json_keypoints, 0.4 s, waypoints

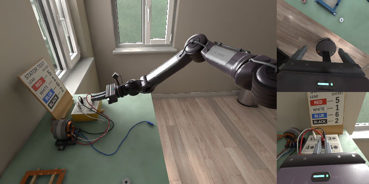R 458 -762 80, 92 -34 -21, -35 -94 0, 10. L 465 120 280, 0 0 -100, 0 -100 0, 110. Base. Camera 549 -98 534, -39 -74 -56, -88 47 -1
{"right": {"points": [348.3, -720.8, 104.9, 463.5, -747.8, 79.7, 452.8, -776.2, 79.6]}, "left": {"points": [465.7, 120.0, 400.1, 465.4, 55.2, 280.0, 465.5, 185.2, 280.2]}, "base": [0.0, 0.0, 0.000]}

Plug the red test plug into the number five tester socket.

{"right": {"points": [347.5, -721.1, 95.0, 460.8, -752.6, 69.5, 453.8, -771.5, 69.4]}, "left": {"points": [465.7, 120.3, 400.1, 465.6, 55.4, 280.1, 465.6, 185.4, 280.1]}}
